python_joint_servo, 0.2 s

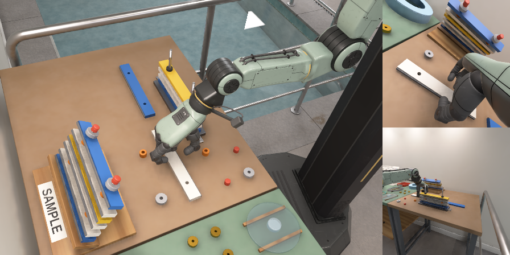R joints -11 3 91 3 -58 -5, 587 131 23, 0 0 -100, 96 27 0, 28, tips 22 23 129, 22 89 131, 8 52 89, -14 48 79. Torso joints 772. Base. Camera 733 692 812, -20 -63 -75, -98 20 9
arm.servo_j([-0.198, 0.056, 1.597, 0.054, -1.013, -0.095])
arm.gripper.move(0.028)
arm.move_thumb(0.022, 0.023, 0.129)
arm.move_index(0.022, 0.089, 0.131)
arm.move_middle(0.008, 0.052, 0.089)
arm.move_ring(-0.014, 0.048, 0.079)
torso.move(0.772)
base.move(0.000, 0.000, 0.000)

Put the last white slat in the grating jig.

arm.servo_j([-0.199, 0.053, 1.595, 0.053, -1.007, -0.089])
arm.move_thumb(0.022, 0.023, 0.128)
arm.move_ring(-0.013, 0.048, 0.080)
